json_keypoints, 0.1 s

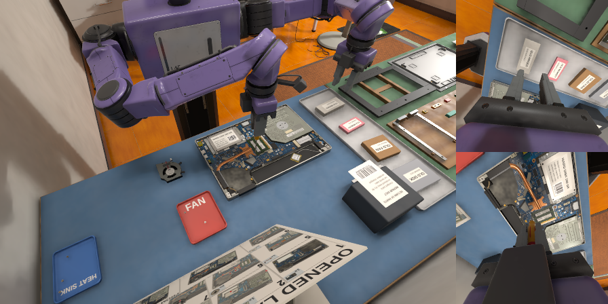R 445 98 932, 0 0 -100, -100 9 0, 16. L 350 429 922, 0 0 -100, 93 37 0, 34. Base. Camera 846 -97 1390, -60 16 -78, 31 95 -4
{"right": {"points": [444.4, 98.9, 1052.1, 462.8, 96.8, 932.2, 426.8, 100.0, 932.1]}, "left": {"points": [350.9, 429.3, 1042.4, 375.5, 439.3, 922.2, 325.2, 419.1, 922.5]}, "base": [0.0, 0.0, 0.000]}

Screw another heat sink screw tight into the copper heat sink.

{"right": {"points": [445.4, 98.3, 1050.0, 452.9, 90.8, 930.0, 437.9, 104.5, 930.0]}, "left": {"points": [350.8, 429.5, 1042.2, 375.4, 439.4, 922.0, 325.1, 419.2, 922.3]}}
